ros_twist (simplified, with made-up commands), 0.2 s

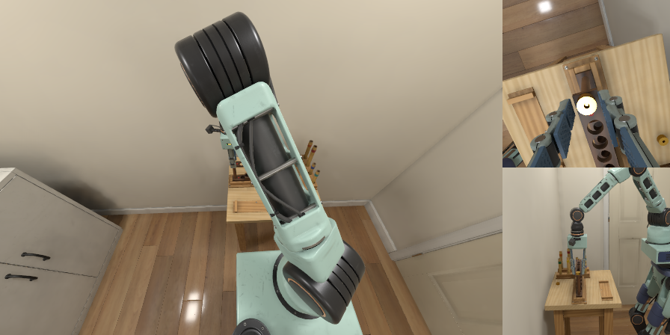R 505 183 175, 2 -1 -100, 100 -5 2, 34. Base. Camera -5 130 760, 62 -4 -78, -6 -100 0

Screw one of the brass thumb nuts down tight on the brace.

twist: {linear: {x: 0.002, y: -0.001, z: 0.002}, angular: {x: -0.05, y: 0.02, z: 2.20}}
gripper: {position: 0.034}
cmd_vel: {linear: {x: 0.000, y: 0.000}, angular: {z: 0.00}}
